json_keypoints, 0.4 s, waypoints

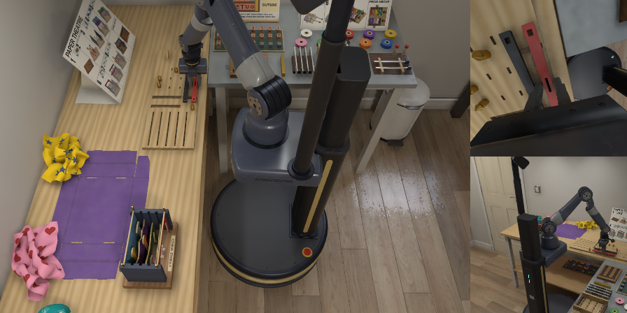R 363 -329 37, -1 0 -100, -100 -7 1, 27. Base. Camera 104 876 1293, 4 -56 -83, -100 -7 0
{"arm": {"points": [363.5, -329.0, 156.6, 386.3, -327.1, 36.4, 339.3, -330.2, 36.7]}, "base": [0.0, 0.0, 0.000]}

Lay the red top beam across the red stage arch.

{"arm": {"points": [363.8, -329.2, 152.0, 386.7, -327.8, 31.9, 339.7, -330.4, 32.1]}, "base": [0.0, 0.3, 0.000]}
